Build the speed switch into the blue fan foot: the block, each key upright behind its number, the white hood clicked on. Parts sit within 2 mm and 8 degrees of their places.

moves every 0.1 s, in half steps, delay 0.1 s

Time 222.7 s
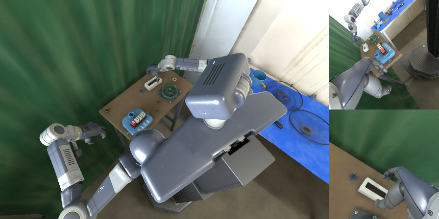C558 R499717448500600500428500570067t515506624i523588626m507587625r490540566l479539560e598658424 L433703327501600500426500433040t515480624i523426625m506425626r490460566l479461560e445664245

R502528499
R501508497
hold
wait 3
R504498500
Re501494502
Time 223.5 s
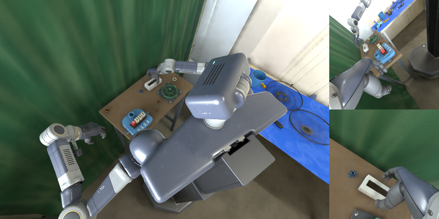C558 R500722448500600500429500570067t515506624i523588626m507587625r490540566l479539560e597662424 L433703327501600500426500433040t515480624i523426625m506425626r490460566l479461560e445663245

hold
hold
hold
R502512499t500503500i500499500m500499500
R500526500499500503500t501511500i500496500m500495500r500500499l500501498
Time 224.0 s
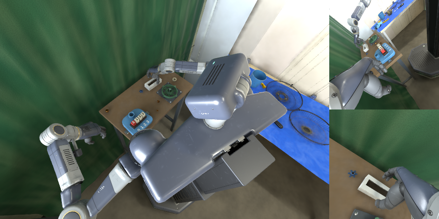C558 R500722448500600500429500570067t515506624i523588626m507587625r490540566l479539560e597661424 L433703327501600500426500433040t515480624i523426625m506425626r490460566l479461560e445664245

R502530499t500504500i500499500m500498500r500499500l501500500
R503524498t500499500i500499500r500500501
R503514501r500500501l500500501
Rm500501500
hold
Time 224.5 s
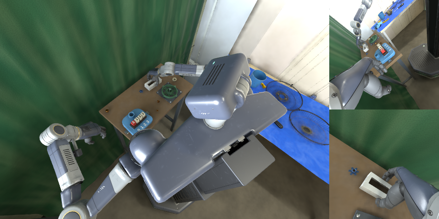C558 R500729449499600500429499570062t515508624i523586626m507585625r490540566l478539560e597666423 L433703327501600500426500433040t515480624i523426625m506425626r490460566l479461560e445664245

hold
R503500498t500509500i500492500m500491500
R503502498502500499500t500512500i500488500m500488500
Rt500512500i500489500m500488500
Rt500502500i500499500m500499500
Rt501517497i499495499m499494498r500500498l501500498
R503494498t503533491i499487497m499487495r500500497
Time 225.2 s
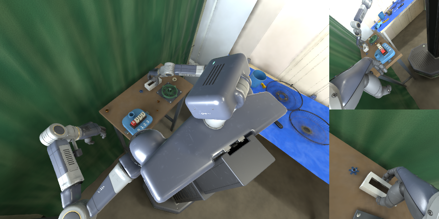C558 R500729448500600501429499570048t515514625i524577626m507577626r490540566l478539560e597666423 L433703327501600500426500433040t515480624i523426625m506425626r490460566l479461560e445664245

R503468498t504539488i498482496m499482494l501500497e501474506
R502436499i499481496r500500497
R499412491t503539487i498478495m499479493r500500497l501500497
R497402479r500500497
R490418450499498498500r500500497l500500498e489456509
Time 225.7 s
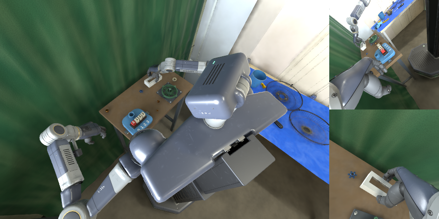C558 R500717448500600501429499570045t516518624i523578625m506578625r490540562l479539556e598659424 L433703327501600500426500433040t515480624i523426625m506425626r490460566l479461560e445663245

R483444422r500500497l500500498e479466508
R477472405500496500500e471484505
R475490397r500501497l500501498e461498504
R476500394e449498504
R476500394498498501500
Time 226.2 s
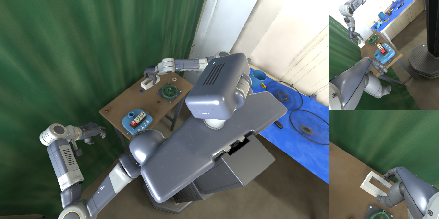C558 R494704424500600501427499569045t515518624i523578625m505577625r491540558l479540553e589652426 L433703327501600500426500433040t515480624i523426625m506425626r490460566l479461560e445664245

R475498397499496498500
R477498396499496498500t502539487r499501499l500501499
R476500394500496500500e422502489
R476500394e418498485
R477500396498496501500r500502499e415502477
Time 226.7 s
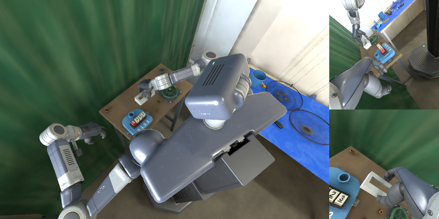C558 R486704395500600501425500566045t515518624i523577625m505577625r490541556l478541551e568652424 L433703327500600500426500433040t515480624i523426625m506425626r490460566l479461560e445663246

R478500397e413506469
R478506402500498500500e414510464
R480514414500498500500e424512461
R488528443500498500500e454518473
R497540471e479520484
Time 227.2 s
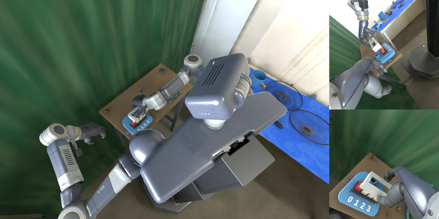C558 R480706371500600500424500565045t514518624i523577625m505577625r490543556l478541551e549654416 L433703327501600500426500433040t515480624i523426625m506425626r490460566l479461560e445663246

R502542492
R503538498
R503522501
R502506499
hold
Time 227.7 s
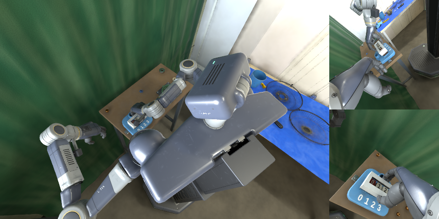C558 R480716367500600500424500565045t514518624i523577625m505577625r490543556l478541551e547659413 L433703328500600500426500433040t515480624i523426625m506425626r490460566l479461560e445663246

hold
R503500501500498500500
R504502500498498501500
R504508500498498501500
R504514500
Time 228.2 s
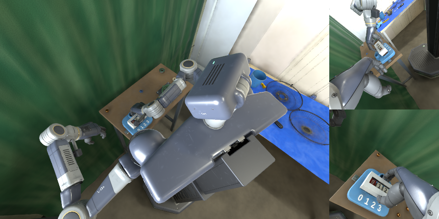C558 R480716367500600500423500564045t514518624i523577625m505577625r490543556l478541551e548660414 L433703327501600500426500433040t515480624i523426625m506425626r490460566l479461560e445663246

R502516499
R502518499
R502520499
R503520501e499504498
hold
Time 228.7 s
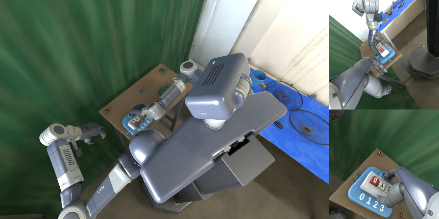C558 R480722367500600499423500563045t514518624i523577625m505577625r490543556l478541551e548663413 L433703327501600500426500433040t515480624i523426625m506425626r490460566l479461560e445663246

R503502498
hold
hold
R503508501
R503516501
R504524500
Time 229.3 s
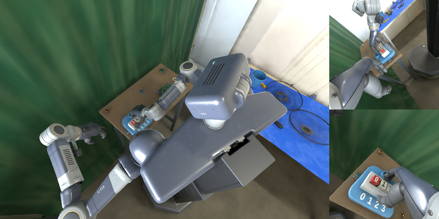C558 R480723367499600499423500563045t514517624i523577625m505577625r490543556l478541551e548663413 L433703327501600500426500433040t515480624i523426625m506425626r490460566l479461560e445663246

R504530500
Rt505540487m500480495
R504526500
R504516500
R504506500
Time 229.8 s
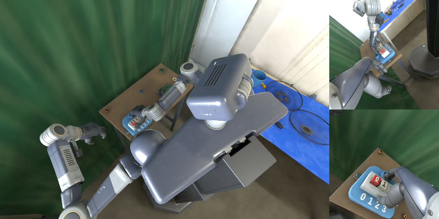C558 R480723367499600499423500564045t514517624i523577625m506577624r490543556l478541551e548663413 L433703327500600500426500433040t515480624i523426625m506425626r490460566l479461560e444664246

R504498500
R504492500
R503492498e496488500
R503492498e496488500
Re500498500
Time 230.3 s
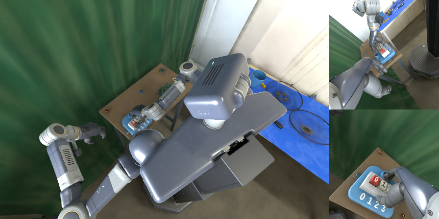C558 R480723367500600499423500563045t515517624i523577625m506577625r490543556l478541551e548662413 L433703328501600500426500433040t515480624i523426625m506425626r490460566l479461560e445664246

hold
hold
R502496499t502531491i499484497m500484495
R502498499t501511499i500495500m500494499
Rt500499500i500501500m500501500
Rt500498500i500502500m500502500
